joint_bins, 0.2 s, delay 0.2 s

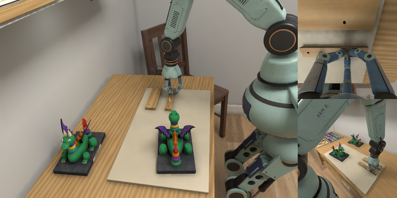R joints 16 37 117 7 19 99, 397 -118 41, 0 0 -100, -51 -86 0, 12, tips 0 -13 147, 12 7 146, -13 8 147. Torso joints 281. Base. Camera 243 934 684, 22 -81 -54, -98 -20 -8

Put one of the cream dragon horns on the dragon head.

128 128 128 128 128 128 0 128 130 126 124 126 125 134 124 124 128 128 128 128
